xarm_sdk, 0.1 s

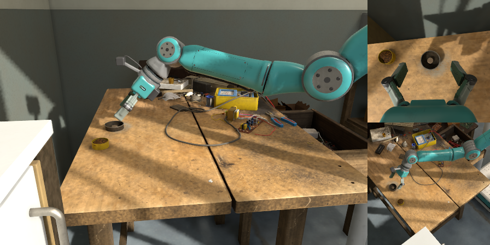R 1091 -348 811, 67 -5 -74, -7 -100 0, 96. Camera 1007 510 1092, -11 -93 -35, -99 12 0
arm.set_servo_cartesian([1091.0, -348.4, 811.2, -179.9, -41.9, -4.3])
arm.set_gripper_position(850)

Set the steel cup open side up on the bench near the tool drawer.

arm.set_servo_cartesian([1091.5, -348.6, 810.4, -179.9, -41.9, -4.4])
